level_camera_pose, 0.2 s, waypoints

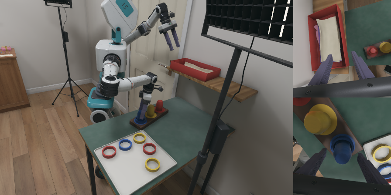R 12 630 932, -17 99 -1, 8 0 -100, 90. L 215 233 1188, 46 88 -14, -73 28 -63, 55. Base. Camera 723, 4 48 88, 100 -8 0
R503658483483599499508500400090 L554558547546588486427528437055 B500500500

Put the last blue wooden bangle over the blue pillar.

R502647481483598499508500400090
